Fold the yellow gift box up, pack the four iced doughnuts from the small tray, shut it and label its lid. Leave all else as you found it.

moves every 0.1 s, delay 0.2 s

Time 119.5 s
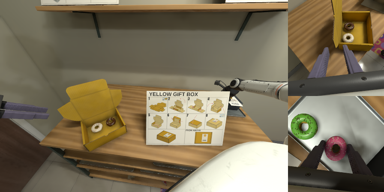C539 R619636383486595527588500547060e617542296 L386586324550572548569500428039e376552222 E471539

R500469500
R500480500
hold
hold
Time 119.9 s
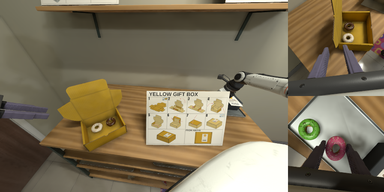C539 R619624383486595528588499547057e620541292 L386586324550572548569500428039e376552222 E471539

hold
R485475502500497501500
R468451504500494501500
R456448502500494500500
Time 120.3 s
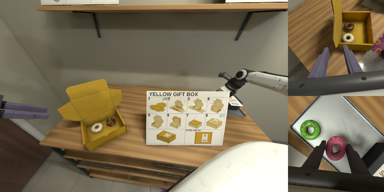C539 R619623383486595527588500547057e620540292 L386586324550572548569500428039e376552222 E471539

R448456500500496499500
R442464498500497500500
R438471495500497500500
R436476494
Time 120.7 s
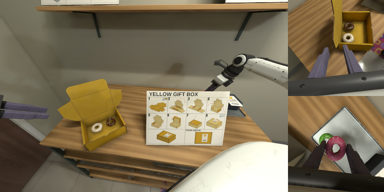C539 R601602383484595527585499553057e621539291 L386586324550572548569500428039e376552222 E471539

R435480493499499501500
R434483493499499501500
R434484493e481491523
R434485493e477488526
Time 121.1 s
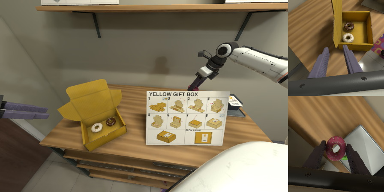C539 R576592381484595526583499555057e617538297 L386586324550572548569500428039e376552222 E471539

R434486493500501501500e473487528
R433487493e468486529
R433488493500501500500e464487529
R433489492500502500500e461488527
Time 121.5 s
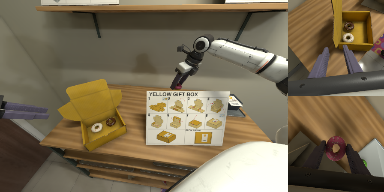C539 R543584378483595526583499555057e607533308 L386586324550572548569500428039e376553222 E471539

R434491489500503501500e457488525
R435493485500503501500e454488522
R435497480500503500500e454489518
R437503475500503500500e453492515
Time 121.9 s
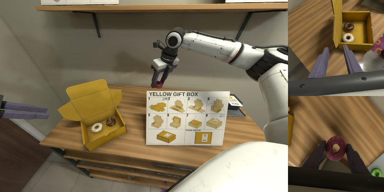C539 R513579374485595527585499553057e589527321 L386586324550572548569500428039e376552222 E471539

R440508471500503501500e454494511
R442512468500502501500
R443514466500501501500
R445518464500501501500
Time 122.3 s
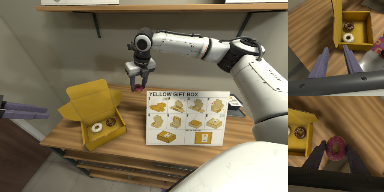C539 R485580363486595527588499548057e567523327 L386586324550572548569500428039e376552222 E471539

R447521463e450504499
R448525464e449504495
R450528464500499501500
R457531466500498501500
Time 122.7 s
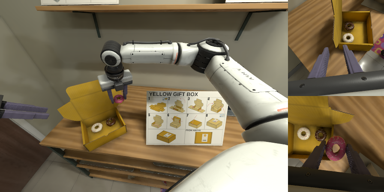C539 R463587349487595527588499547057e545524329 L386586324550572548569500428039e376552222 E471539

R463534468500497501500
R470537471500497501500
R476539475500497501500e477519491
R484542482500497501500e483520493
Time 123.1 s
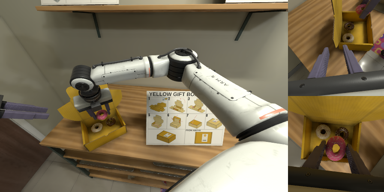C539 R443600333486595527588499548057e524531325 L386586324550572548569500428039e376552222 E471539

R492545488e490523495
R497549495e492526495
R499548499500499500519e497526496
R499532500
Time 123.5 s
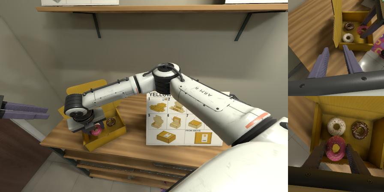C539 R433621323484595527586500552057e515540321 L386586324550572548569500428039e376552222 E471539

R500516499
R500504500500500501500
hold
hold
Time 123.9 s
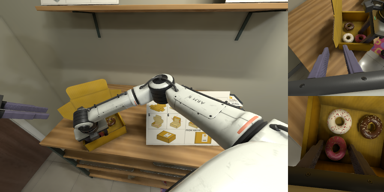C539 R433636322484595527585500552076e513548319 L386586324550572548569500428039e376552222 E471539

hold
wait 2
R500477500
R500453501
R502445504503500499500e503467504
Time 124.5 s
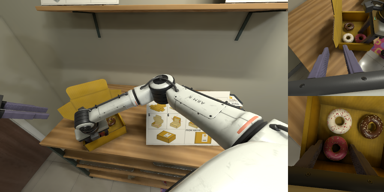C539 R433636322483595526585500552076e514549319 L386586324550572548569500428039e376552222 E471539

R505446508508500497500e501463500
R511445518519499495500
R518444528528497494500
R526445535530497494500
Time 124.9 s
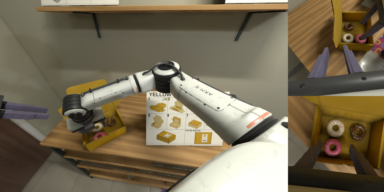C539 R433617324484594530585498552076e515536321 L386586324550572548569500428039e376553222 E471539

R532448539528499494503e513464498
R537455542524499496500e522468501
R542462542520499497500e533474506
R547469541515500499500e541481508
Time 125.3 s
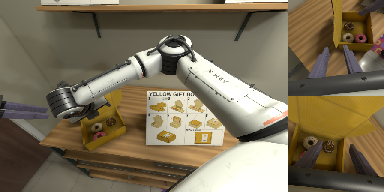C539 R443592337489576564582470549076e518519319 L386586324550572548569500428039e376552222 E471539

R550475539511501500500e550486509
R553482536507502502500e557492508
R556486533503502503500e563496505
R558491530501502504500e567499500
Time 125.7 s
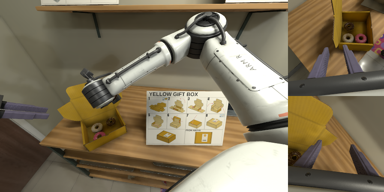C539 R462576355490555583581456539079e537509323 L386586324550572548569500428039e376553222 E471539

R560495528499503505500
R561499525495503506500
R562502521492504507500e576519480
R563507517489505509500e572530474
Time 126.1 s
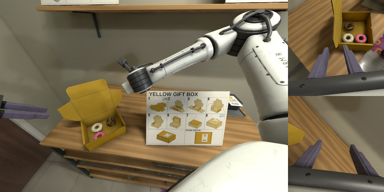C539 R487570369489551585584459535079e568510323 L386586324550572548569500428039e376553222 E471539

R563511514486506510500e567538469
R565516513482508511500e554535466
R563519512478510512500
R561521513475512512500
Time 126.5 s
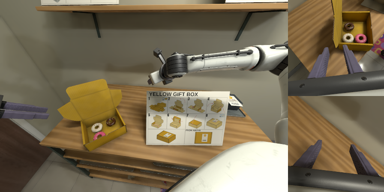C539 R515572378487562578590475535079e601523312 L386586324550572548569500428039e376552222 E471539

R559523515473514511503
R556527517473516509500
R553529517474517507500
R552534514476519503500e483490517
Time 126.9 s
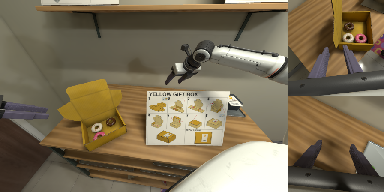C539 R546582385484585550598506521079e613532302 L386586324550572548569500428039e376553222 E471539

R552538509479520500500
R548538501483519498500
R543540493487517497500
R539539488491514496500
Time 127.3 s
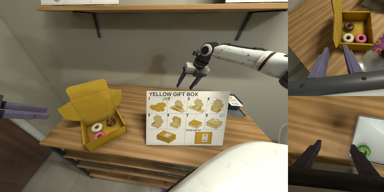C539 R566595391486596523599516493082e606529308 L386586324550572548569500428039e376552222 E471539

R536537485493513495500
R533536484494512495500
R529534484494511495500e503513498
R518521489496507497500
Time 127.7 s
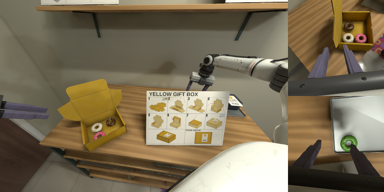C539 R587614386495600505593506465082e605533310 L386586324550572548569500428039e376552222 E471539

R507507496
hold
hold
R500515500
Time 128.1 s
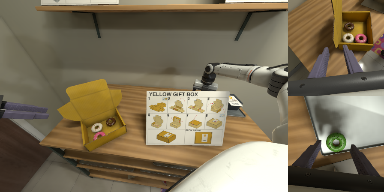C539 R595624381499600499589500455082e605537310 L386586324550572548569500428039e376552222 E471539

R500529500
R500530500
R500524500501500500500
R500514500
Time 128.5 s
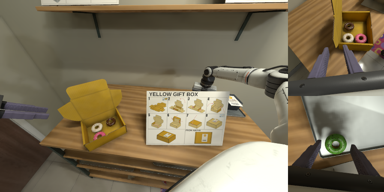C539 R595630381500600499589500455082e604539311 L386586324550572548569500428039e376553222 E471539

hold
hold
R499499500500500500473
hold
